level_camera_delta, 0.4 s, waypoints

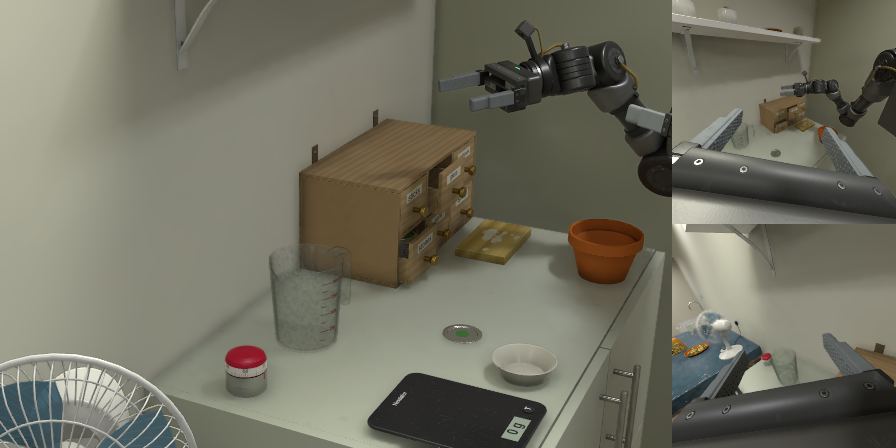R 208 469 1744, -93 11 -35, -36 -2 93, 103. L 410 369 1257, -37 7 93, 91 22 35, 110. Camera 845, 0 37 93, 100 -1 0

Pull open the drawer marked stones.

R517620525496536460448 L501500500
